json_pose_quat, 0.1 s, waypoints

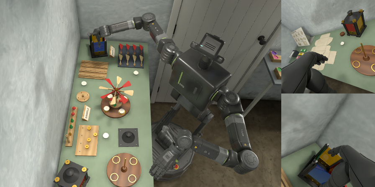R 129 -807 176, 3 -10 -99, -34 -94 8, 96, tips 15 -11 123, 24 105 124, 6 106 126, -10 40 68, -21 39 63. L 483 203 287, 0 0 -100, -100 0 0, 96, tips 15 12 123, 21 -106 124, 4 -106 125, -13 -107 122, -28 -104 102. Base. Camera 939 374 1521, -45 -37 -81, -74 67 10
{"right": {"position": [0.129, -0.807, 0.176], "rotation": [0.047, 0.984, -0.173, 0.024], "gripper": 0.096, "thumb": [0.015, -0.011, 0.123], "index": [0.024, 0.105, 0.124], "middle": [0.006, 0.106, 0.126], "ring": [-0.010, 0.040, 0.068], "little": [-0.021, 0.039, 0.063]}, "left": {"position": [0.483, 0.203, 0.287], "rotation": [0.000, 0.707, -0.707, 0.000], "gripper": 0.096, "thumb": [0.015, 0.012, 0.123], "index": [0.021, -0.106, 0.124], "middle": [0.004, -0.106, 0.125], "ring": [-0.013, -0.107, 0.122], "little": [-0.028, -0.104, 0.102]}, "base": [0.000, 0.000, 0.000]}

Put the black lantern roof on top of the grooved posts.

{"right": {"position": [0.129, -0.807, 0.178], "rotation": [0.048, 0.984, -0.170, 0.018], "thumb": [0.015, -0.005, 0.124], "index": [0.024, 0.102, 0.125], "middle": [0.006, 0.104, 0.126], "ring": [-0.010, 0.040, 0.066], "little": [-0.021, 0.039, 0.060]}, "left": {"rotation": [0.001, 0.707, -0.707, 0.000]}}
